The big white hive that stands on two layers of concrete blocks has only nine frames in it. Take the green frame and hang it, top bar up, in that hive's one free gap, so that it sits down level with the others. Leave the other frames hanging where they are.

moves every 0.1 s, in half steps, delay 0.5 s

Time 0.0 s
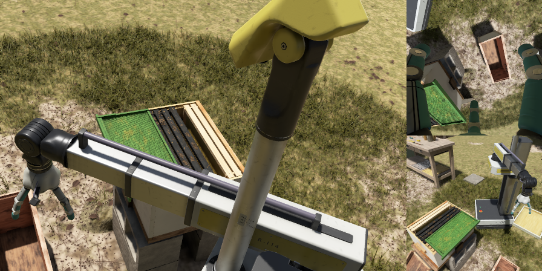C541 R429739441500600500409500543142t500418647i571541647m429541647e452678432

hold
R500500508502496498500t500504500i497498500m503498500
R500500522506488496500t500507500i494497500m506497500
R501498540508478492500t500510500i491495500m509495500
R503498556510472488500t500510500i491495500m509495500
R503496564512468484500t500509500i491495500m509495500
R503496566512468482500t500507500i491495500m509495500
R503492564512466482500t500505500i491495500m509495500
R503492566510468482500t500505500i491495500m509495500
R505490566510468480500t500506500i492495500m508495500
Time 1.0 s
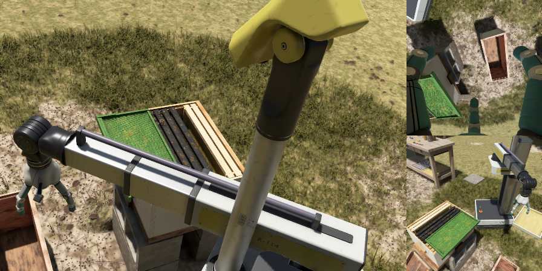C541 R429739449505600506405503530127t500428647i562536647m438536647e450678436

R505488566508468480500t500507500i497498500m503498500
R507486564508468478500t500508500i497498500m503498500
R507486564509470476500t500500499i495497500m505497500
R507486564507470476500t500508500i483490498m517490498
R507484564505470476500t500499500i500500499m500500499
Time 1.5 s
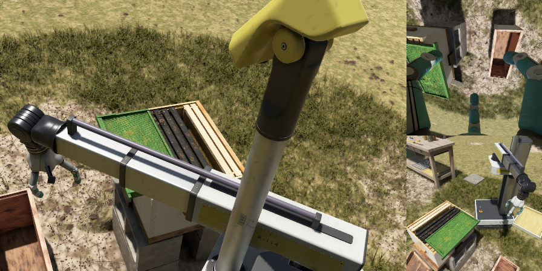C541 R430737467517597519402517502101t500438647i549528647m451528647e443678444

R509480564503472474500t500503500i504502500m496502500
R509478562503472472500t500501500i508504501m492504501
R509478562501472472500t500501500i504502500m496502500
R509476562501474472500
R509474560499476472500
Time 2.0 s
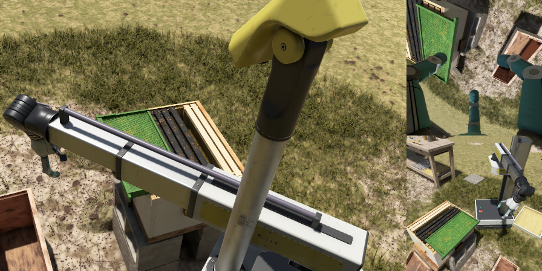C541 R432734484530590531410538477077t500447647i538522646m462522646e437678453

R509474560499476470500
R509472560499476470500
R509472558497476468500
R511470558495478468500
R511468558493480468500
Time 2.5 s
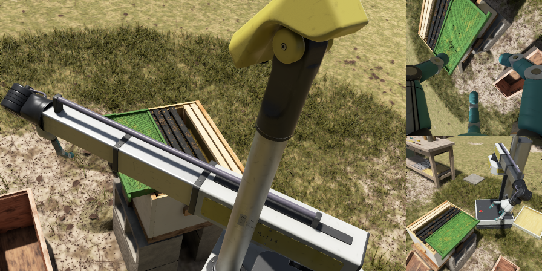C541 R435728500543581540430558457090t500447647i546526647m454526647e431678464

R511468556493482468500
R509466554493482466500
R511466554491484466500
R511466554491484466500
R511464552489486466500
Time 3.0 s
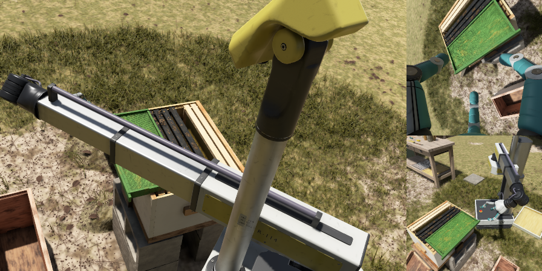C541 R438720516556569546459571443090t500447647i546526646m454526646e425678474

R509464550489488464500
R509464550487490464500
R509462548487490466500
R509460548485492466500
R509460546483492466500
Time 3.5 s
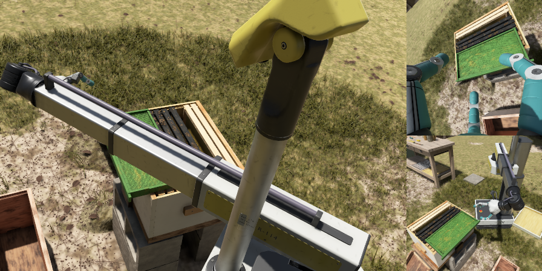C541 R441711530567554550491573433090t500447647i546526646m454526646e420678485

R507464542485494470500
R507468534487496474500
R505474526490498480500
R504482518492500486500
R502488510496500492500
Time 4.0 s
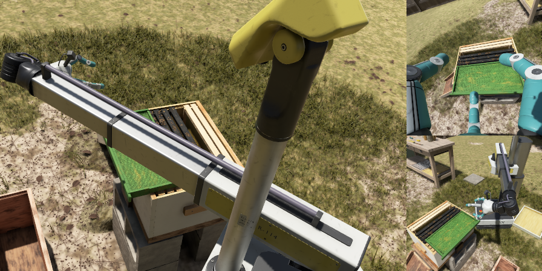C541 R443701543578538550518562424090t500447647i546526646m454526646e416678498

hold
hold
hold
hold
hold
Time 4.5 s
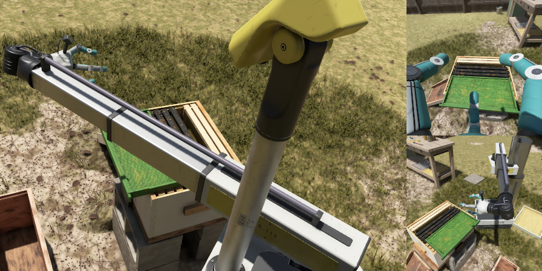C541 R444696549583528548529551419090t500447647i546526646m454526646e414678504

R500502500
R500510500e500508500
R500518500e500516500
R500524500e500524500
R500530500e500530500
R500536500e500538500
R500544500e500542500
R500550500e502544500
R500556498e502546500
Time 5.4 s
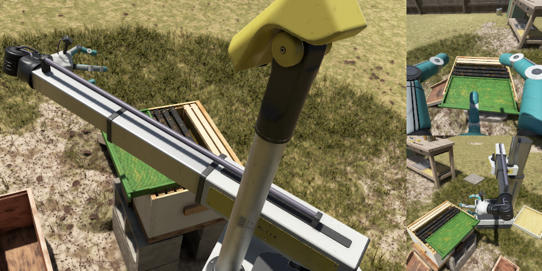C541 R444698549583528548529551419090t500447647i546526646m454526646e414681504

R500558500e502546500
R502554500500500498500e502546500
R502552500e502546500
R500552500e500546500
R500552500e500546500
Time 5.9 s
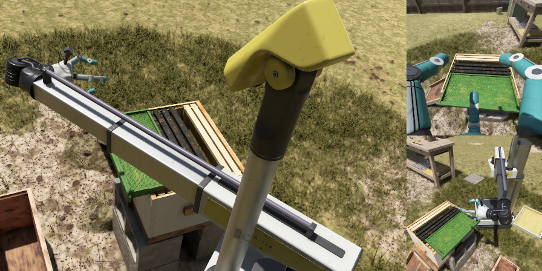C541 R444709549583529548529551419090t500447647i546526646m454526646e414692504

R500554500e500546500
R500552500e502546500
R500552500e500546500
R500552500e502546500
R502552500e502546500
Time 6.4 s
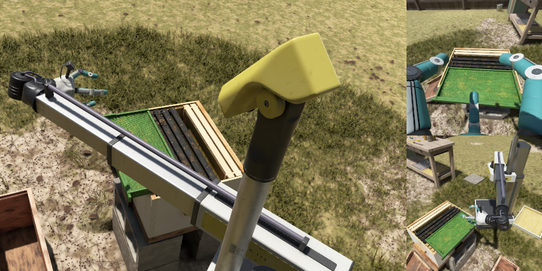C541 R444722549583530548529551419090t500447647i546526646m454526646e414705505

R500548500e500546500
R500550500e500546500
R500552500e500546500
R502552500e502546500
R500552500e502546500
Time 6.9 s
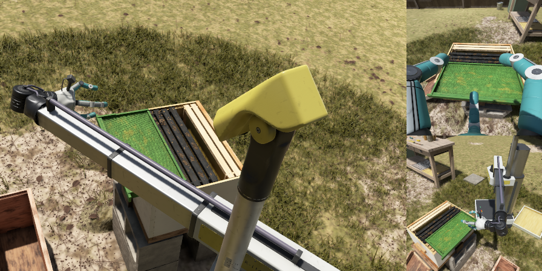C541 R444735549582530548529551419090t500447647i546526646m454526646e414717505

R500550500e500546500
R500550500e500546498
R500550498e500546498
R500552498e500546498
R500552500e500546500
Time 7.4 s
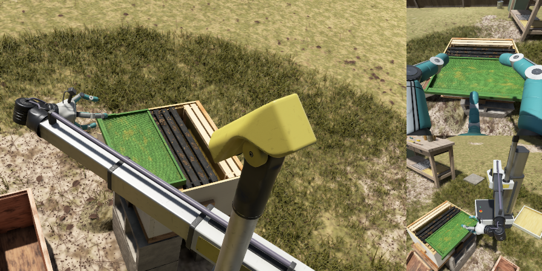C541 R444747549583530548529551419090t500447647i546526646m454526646e414730505

R500550500e500546500
R500552500e502546500
R500550500e502546500
R502552500e502546500
R502552500e502546500
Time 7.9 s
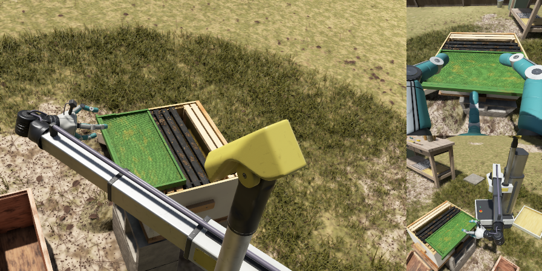C541 R444760549583530548529551419090t500447647i546526646m454526646e414742504

R500550500e500546500
R500552500e500546500
R500552500e500546500
R500552500e500546500
R500550500e500546500
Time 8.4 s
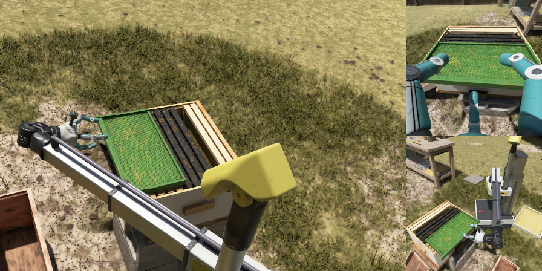C541 R444772549583530548529551419090t500447647i546526646m454526646e414755505

R500548500e500546500
R500544500e500546498
R500538500e498544498
R500530500e500534498
R500520500e500522500
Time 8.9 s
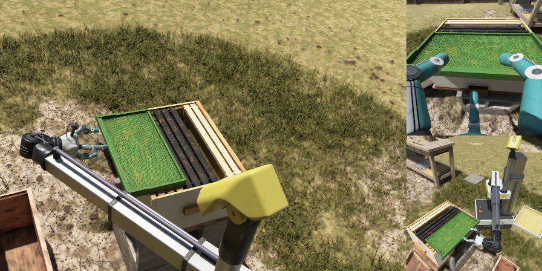C541 R444785549583530548529551419090t500447647i546526646m454526646e414767505

R500512500e500512500
hold
hold
hold
R514502504
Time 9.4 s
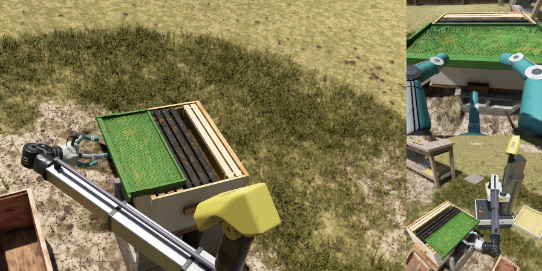C541 R444794549583528548530551419090t500447647i546526646m454526646e414777505

R528502511500500502500
R542504517498500502500
R550506521498502502500
R553506523498502502500
R553506523498502504500t500501500i498499500m502499500
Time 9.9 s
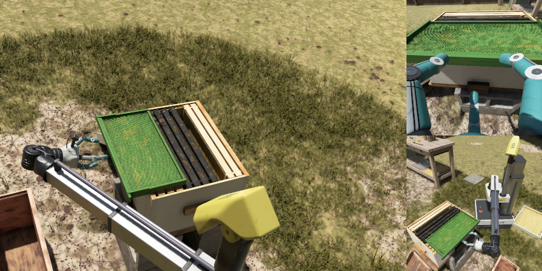C541 R445795549583528548529551419090t500447647i546526646m454526646e414778505

R548506521t500505500i495497500m505497500
R540504517t500508500i492496500m508496500
R528502511t500511500i491495500m509495500
R520502508500500502500t500511500i490494500m510494500
Rt500512500i490494500m510494500
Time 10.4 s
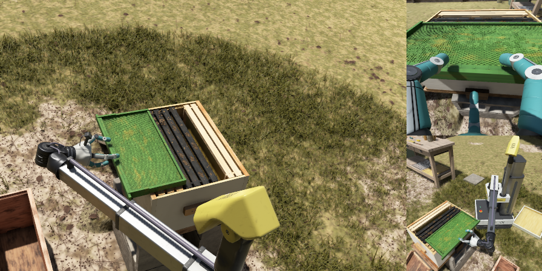C541 R457797555583531547527550418090t500447647i546526646m454526646e426778510

R502500502500500500500t500512500i490494500m510494500
Rt500512500i490494500m510494500
Rt500505500i496498500m504498500
Rt500505500i496498500m504498500
Rt500506500i496498500m504498500
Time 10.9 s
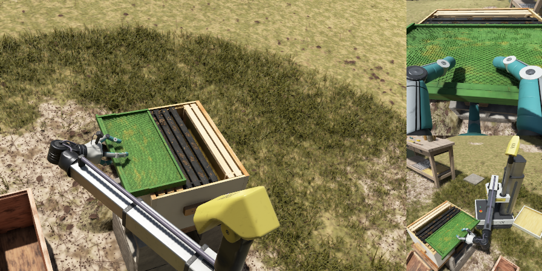C541 R464798558583532546526550418062t500461647i534519647m466519647e432778513

hold
Rt500506500i496498500m504498500
Rt500506500i496498500m504498500
Rt500506500i496498500m504498500
Rt500506500i496497500m504497500
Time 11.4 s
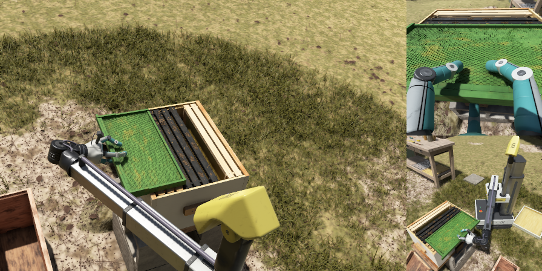C541 R464798558583532546527550418040t500473647i525514647m475514647e432778513

Rt500506500i496497500m504497500
Rt500506500i496497500m504497500
Rt500506500i495498500m505498500
Rt500506500i495498500m505498500
Rt500506500i495498500m505498500
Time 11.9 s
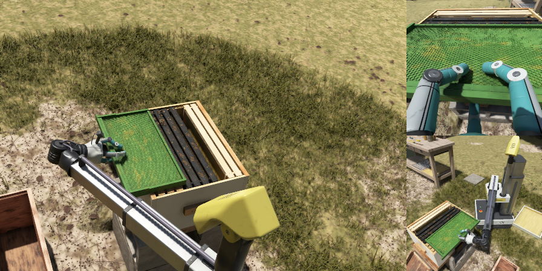C541 R464798558583532546527550418025t500483647i519511647m481511647e432778513

Rt500506500i495497500m505497500
Rt500505499i495497500m500499499
Ri495497500
Rt500503499i495497500
Rt500502499i495497500
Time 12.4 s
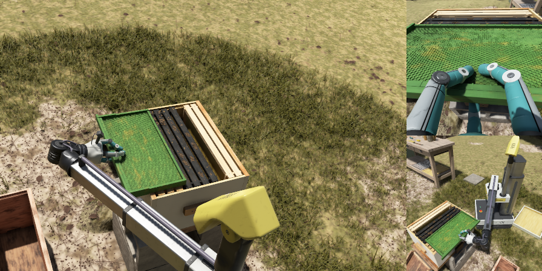C541 R464798558583532546527550418011t500491647i513508647m486508647e432778513

Rt500508496i493496495m508495496
Rt500517490i482489486m520488489
Rt500525483i472484475m529483479
Rt500526481i470484473m529482477
Rt500526482i471484475
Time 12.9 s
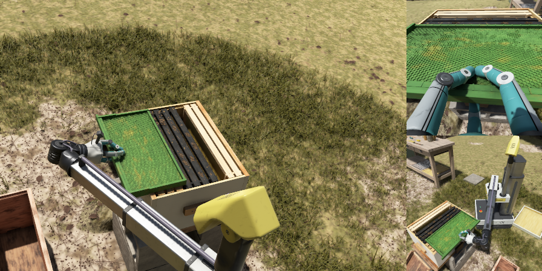C541 R464798558583532546527550418006t500493648i508505648m486509647e432778513

hold
Rt500523484i474486478m525484481
Rt500518488i479489484m519487486
hold
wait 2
R502504500
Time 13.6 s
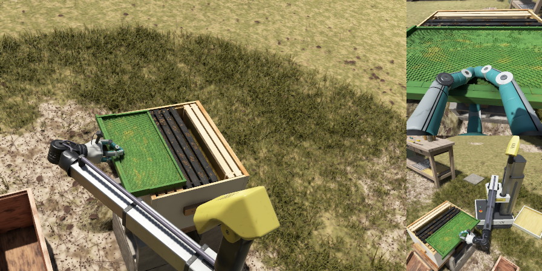C541 R464797558583532546527550418001t500495646i506503646m489508645e432778513

Rt500519489
Rt500520488i478488483m521486485
Rt500522486i475486480m524484483
Rt500524483i473485476m526483479
Rt500525482i472484475m527482478
R500500500
R500494500e500490502
R500486500t500523485i474486479m525484481e500480502
R500476500t500520488i478488483m521486485e502472502
R500470500t500522486i475486480m523485483e500466502
R500460500t500524484i473484477m526483480e500460500
R500452500t500524483i472483475m527482478e500456500
R500446500e498454500
R500440498t500524483m526481478e498454498
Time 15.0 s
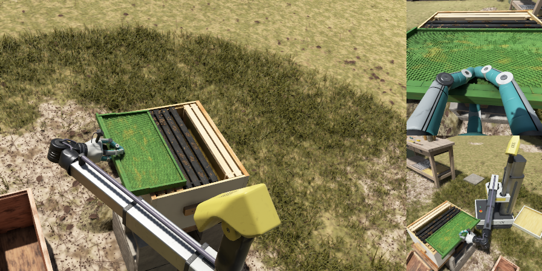C541 R464795558583532546527550418000t500496646i506504646m490508645e432775513

R500438498e498454498
R500440498e498454498
R500446500m525481479e498454500
R500444500e498454500
R500444500e500454500
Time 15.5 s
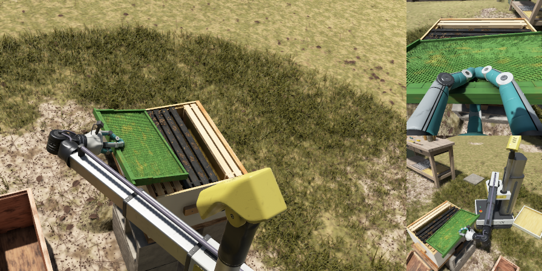C541 R464783558583532546527550418000t500496646i506504646m491508645e432763513

R502444500i472484475e500454500
R500446500m525480479e500454500
R500446500e498454500
R500444498e498454498
R500444498e498454498
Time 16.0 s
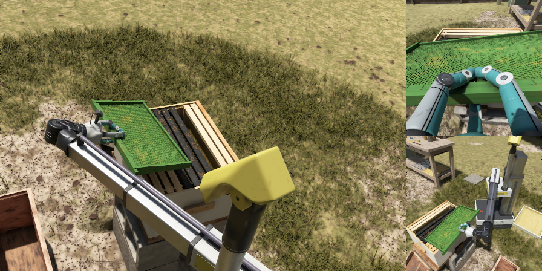C541 R464770558583531546527550418000t500496646i506504646m491508645e432751513

R500442498e498454500
R500442500m524480479e498454500
R502442500e498454500
R500446500e500454500
R500446500e500454500
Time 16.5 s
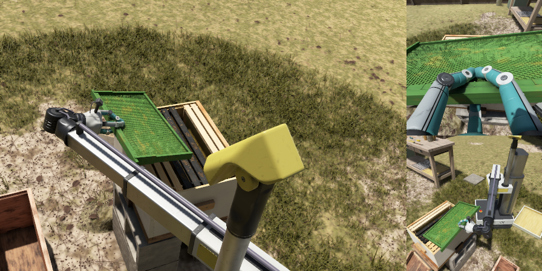C541 R464758558583531546527550418000t500496646i505504646m490508645e432738512

R500446500e498454500
R502444498e500454500
R500442498m524479480e498454498
R500442498e498454500
R500446500i471484475e498454500
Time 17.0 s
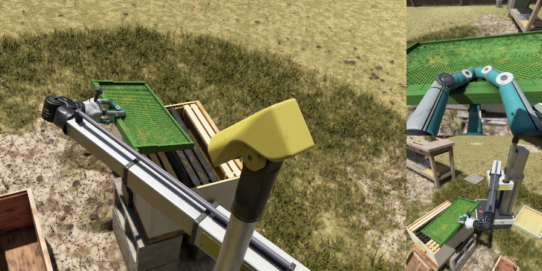C541 R464745558583531546527550418000t500496646i505504646m490508645e432726513

R502444500e500454500
R500444500e498454500
R500444498e498454500
R500444498e498454500
R500444498e498454500
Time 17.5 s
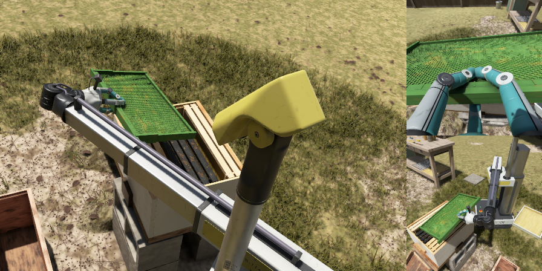C541 R464733558583531546527550418000t500496646i505504646m490508645e432713512

R500444500e498454500
R500444500m523479480e498454500
R502448500e500454500
R500454500e500454500
R500460500e500458500
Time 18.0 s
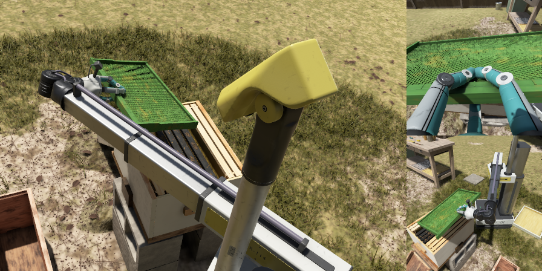C541 R464720558583531546527550418000t500496646i505504646m490508645e432701512

R500468498e500470500
R502478498t500525482e500482500
Re500492500
R500494500i471485474m523478480
hold
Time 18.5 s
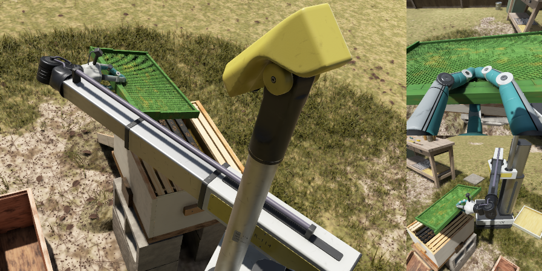C541 R464709558582533546526550418000t500496646i505504646m490508645e432689513

hold
hold
R518508506498500504500
R538522515496502512500
R563540525492502520500
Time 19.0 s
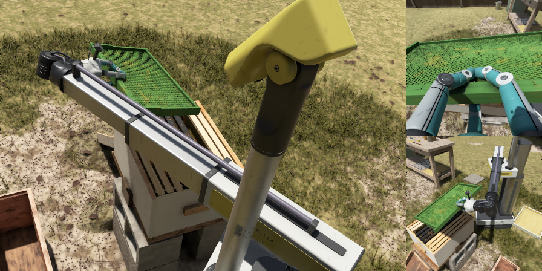C541 R464707558582533546526550418000t500496646i505504645m490508645e433686513

R575550530487502526500
R581558532487502530500
R581558534487502532500
R579558534485502534500
R577556532485502534500m523478480
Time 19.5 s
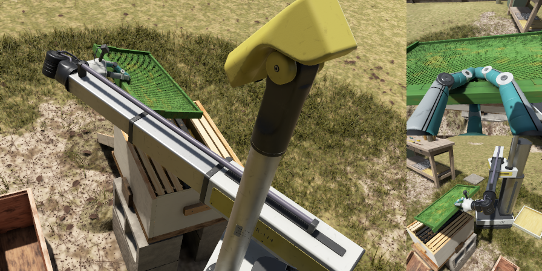C541 R471712561580541544522549416000t500496646i505504645m490507645e440686516

R573552532485502534500
R571548530485502534500
R567544530485502534500
R563540527485504534500
R561536527485504534500
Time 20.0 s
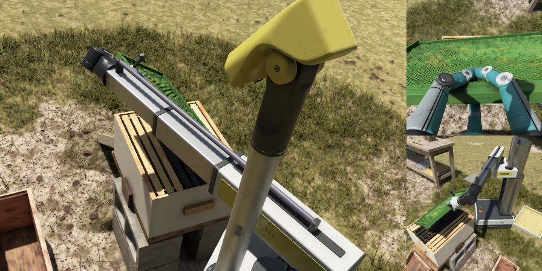C541 R491728569564568536506542409000t500496646i505504645m490507645e468686528

R559532527485502536500
R557526525485502536500
R555522525485502534500m522478480
R555518525485502534500
R553514525485502534500
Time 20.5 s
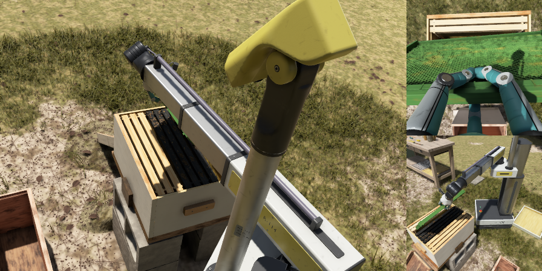C541 R508741577541588523493529404000t500496646i505504645m490507645e495686541

R553508525485502534500
R551502525485502534500i473483476
R545498523487502530500m522479481
R538496519489502524500
R526496513492502518500t500526481
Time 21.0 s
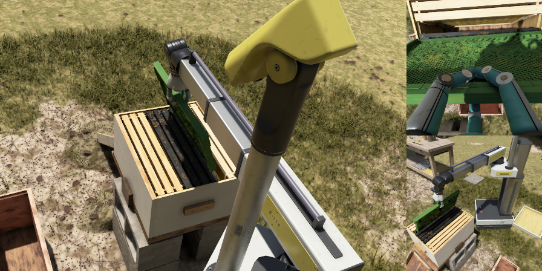C541 R522747583511599510485512402000t500496646i505504645m490507645e524686554

R518496508494502514500
R510496504
hold
R500500498500500500500
hold
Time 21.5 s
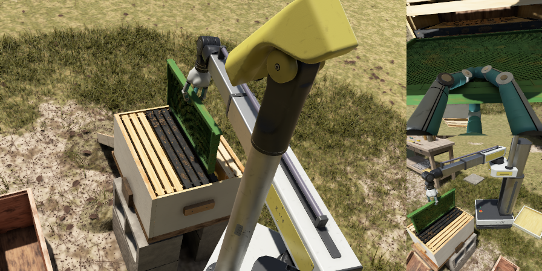C541 R532747589487599499482497402000t500496646i506503646m490507645e545686564

hold
R500510500e502514502
R500526500e502530502
R500540500e502540500
R502542500e502544500
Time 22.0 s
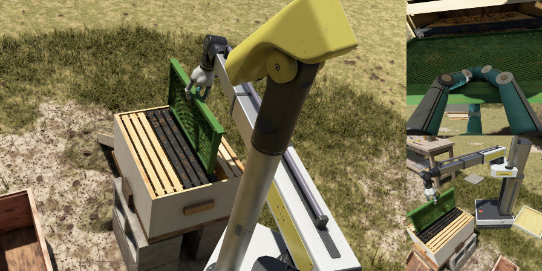C541 R533747589484599498482495402000t500496646i506503646m490507645e548686566

R502532500e502536500
R500516500e502520500
Re500506500
R500502500
hold
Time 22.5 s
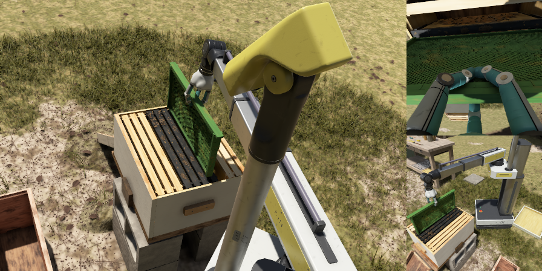C541 R533754589484599498481495402000t500496646i506503646m490507645e548693566

Rm522480482
R498504500t500520487i478487483m517484488
Rt500507496i492495495m506494496
Rt500499500i500500501m500500501
Ri501500500m499500500
R500502500i501500500m499500500
Rt500500499i500500499
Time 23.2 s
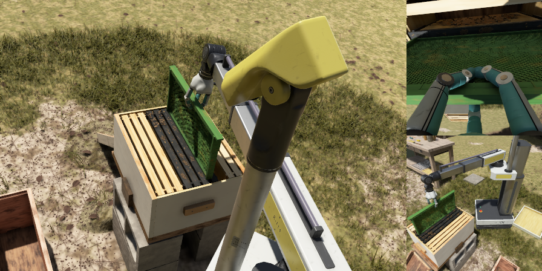C541 R533755589484599498481495402000t500496646i506503645m490507645e548695566

Rt500498499i502501499m498501499
Rt500492500i505503500m493503501
Rt500487500i508505500m488506501
Rt500485501i511506501m487507502
Rt500486500i512507501m488507501
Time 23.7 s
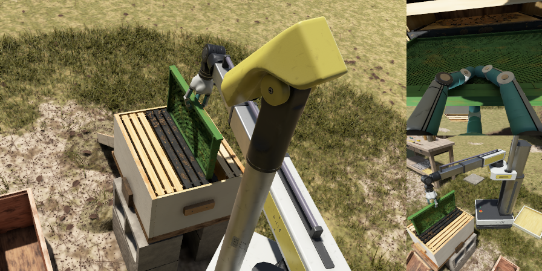C541 R533756589484599498482495402004t500494647i508504646m488508645e548695566

Rt500488500i512507500m490506500
Rt500488500i511507500m490506500
Rt500490500i509505500m492505500
Rt500494500m495503500
Ri503502500m499501500
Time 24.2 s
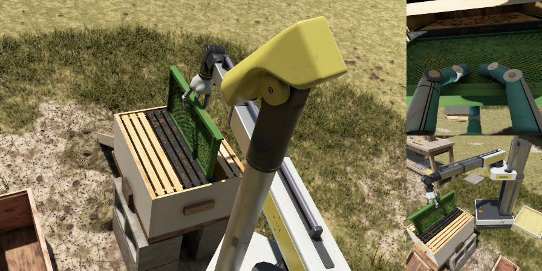C541 R533756589484599498482495402032t500478647i518510646m475515647e548695566

Rm501499500
R502502500500496494500
R502504500502494488500m502498500
R502504498502492482500m503498500
R502502498502490482500
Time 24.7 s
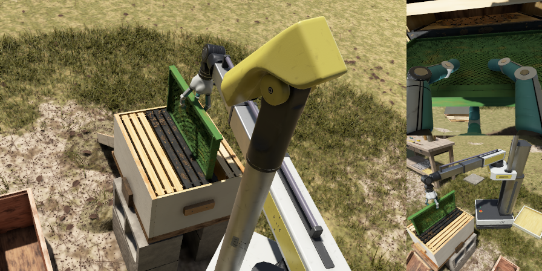C541 R533756589484599498482495402058t500465647i530517646m465520647e548695566

R502502500502492484500
R504500500502494490500
hold
R500500500500500498500
hold
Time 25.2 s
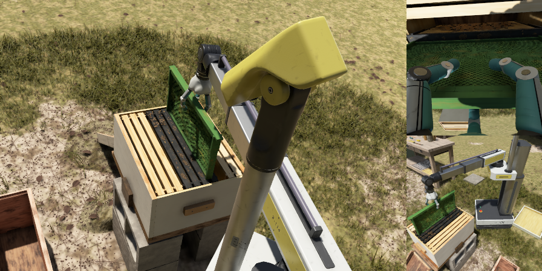C541 R534757589495600499487498401056t500465647i531518646m468518647e543695565

hold
hold
hold
hold
R500494500
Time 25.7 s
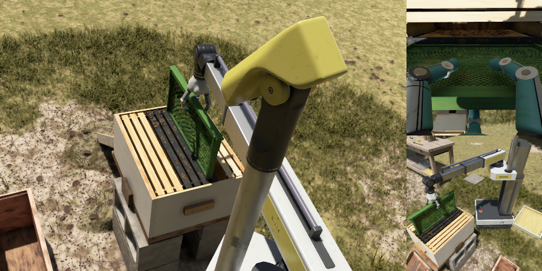C541 R534757589500600499489499401055t500465647i531518646m469518647e541695565

R500482500e500482498
R500464500e500466498
R502454498e500456498
R502456498e500456498
R500468500e500470500
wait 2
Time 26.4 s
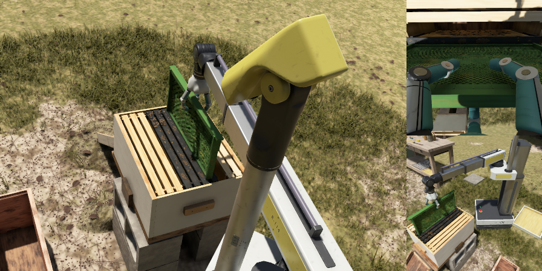C541 R534754589500600499489499401055t500465647i531518646m469518647e541692565

hold
hold
R498500498t500501500
R496500496502500500500t500504500i497498500m504498500
Rt500507500i494496500m507496500
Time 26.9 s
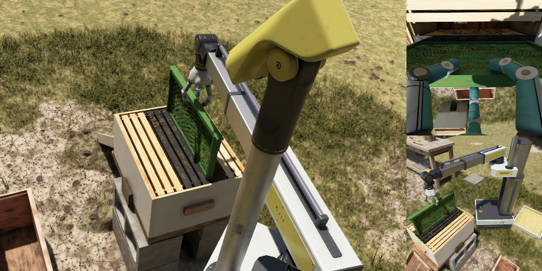C541 R534746589500600499489499401055t500465647i531518646m469518647e541685565

Rt500510500i491495500m509495500
R500500500t500505500
Rt500504499i495498499m505497499
Rt500506498i494497497m507496497
hold
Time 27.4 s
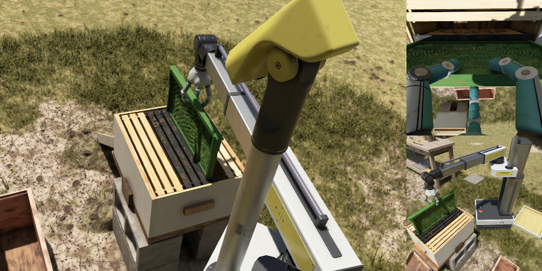C541 R534747588500600500489500401049t500468647i529516646m471516647e540685564

Rt500506498i494497498m507496497
hold
Rm507496497
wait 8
R500490500e498492500
R500478500e498480500
R500472498i494498498m508495497e498472500
R500478498t500506498i493498498m508494497e500480500
R500488500
hold
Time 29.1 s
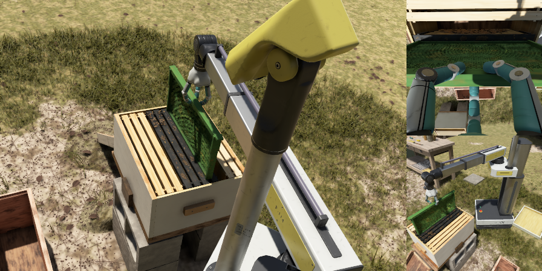C541 R533747588500600500489500401035t500475646i522512646m477513646e540685564

Ri494496497m509495497
hold
hold
R504498500
R506498500i494498498
